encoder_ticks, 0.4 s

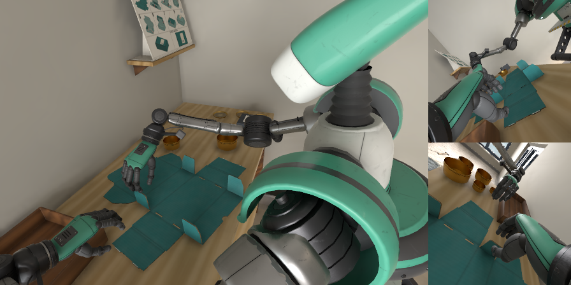R joints 69 3 -47 61 77 -78 -52, 559 101 108, -1 12 -99, -5 99 12, 29, tips 15 26 124, 21 69 125, 4 71 125, -13 72 122, -28 74 109. L joints 55 61 -53 69 148 -88 -100, 482 278 100, -3 -62 -79, 4 79 -62, 44, tips 15 -18 124, 21 -77 125, 4 -77 125, -13 -79 121, -27 -81 109. Torso joints 217. Base. Camera 37 463 628, 48 -70 -52, -83 -56 -1
2832,2079,1515,2739,2922,1160,1452,29,15,26,124,21,69,125,4,71,125,-13,72,122,-28,74,109,2674,2742,1441,2828,3731,1052,910,44,15,-18,124,21,-77,125,4,-77,125,-13,-79,121,-27,-81,109,217,0,0,2048

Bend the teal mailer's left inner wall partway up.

2842,2057,1514,2700,2918,1174,1435,33,15,23,124,21,71,126,4,71,125,-13,72,122,-28,74,109,2680,2728,1441,2804,3725,1041,906,47,15,-16,124,21,-78,125,4,-78,125,-13,-79,122,-27,-80,109,217,0,0,2048
